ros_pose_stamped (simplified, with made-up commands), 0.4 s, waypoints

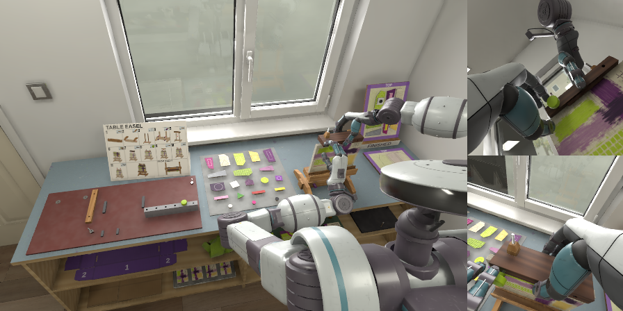R 796 -189 322, -5 34 -94, 99 13 0, 54, tips 21 15 153, 30 89 155, 6 90 155. L 720 -98 310, 99 15 -7, -10 16 -98, 38, tips 21 -29 153, 33 -89 155, 9 -86 154. Base. Camera -179 419 1112, 74 -8 -67, -9 -100 2
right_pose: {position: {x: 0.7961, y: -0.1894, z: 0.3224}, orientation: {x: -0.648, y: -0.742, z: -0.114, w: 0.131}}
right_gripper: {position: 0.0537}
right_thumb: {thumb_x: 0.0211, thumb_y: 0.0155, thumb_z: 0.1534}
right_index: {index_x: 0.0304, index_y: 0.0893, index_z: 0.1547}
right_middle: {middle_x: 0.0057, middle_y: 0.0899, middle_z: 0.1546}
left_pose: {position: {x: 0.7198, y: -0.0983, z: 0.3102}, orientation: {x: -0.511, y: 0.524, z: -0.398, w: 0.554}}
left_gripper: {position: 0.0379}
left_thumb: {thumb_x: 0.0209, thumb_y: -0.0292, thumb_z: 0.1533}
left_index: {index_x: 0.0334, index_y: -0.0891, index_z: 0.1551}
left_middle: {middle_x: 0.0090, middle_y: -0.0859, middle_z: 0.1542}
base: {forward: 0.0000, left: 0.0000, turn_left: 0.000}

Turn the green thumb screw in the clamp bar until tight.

right_pose: {position: {x: 0.7962, y: -0.1900, z: 0.3218}, orientation: {x: -0.647, y: -0.742, z: -0.114, w: 0.133}}
right_gripper: {position: 0.0387}
right_thumb: {thumb_x: 0.0234, thumb_y: 0.0483, thumb_z: 0.1473}
right_index: {index_x: 0.0299, index_y: 0.0670, index_z: 0.1488}
right_middle: {middle_x: 0.0059, middle_y: 0.0777, middle_z: 0.1514}
left_pose: {position: {x: 0.7267, y: -0.1472, z: 0.3031}, orientation: {x: -0.511, y: 0.526, z: -0.396, w: 0.552}}
left_gripper: {position: 0.0361}
left_thumb: {thumb_x: 0.0211, thumb_y: -0.0287, thumb_z: 0.1532}
left_index: {index_x: 0.0336, index_y: -0.0846, index_z: 0.1542}
left_middle: {middle_x: 0.0089, middle_y: -0.0853, middle_z: 0.1542}
